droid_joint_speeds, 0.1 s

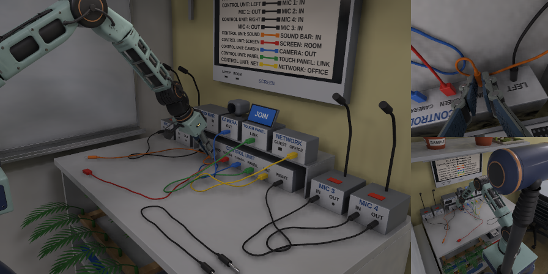R joints -3 54 2 86 -31 7 33, 750 39 857, 57 -1 -82, 0 100 -1, 11. Torso joints 370. Base. Camera -6 -883 1309, 59 74 -32, 78 -62 0

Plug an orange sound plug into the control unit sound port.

[0.04, 0.04, 0.06, -0.10, 0.00, 0.07, -0.03, 1.00, 0.000, 0.000, 0.000, 0.00]
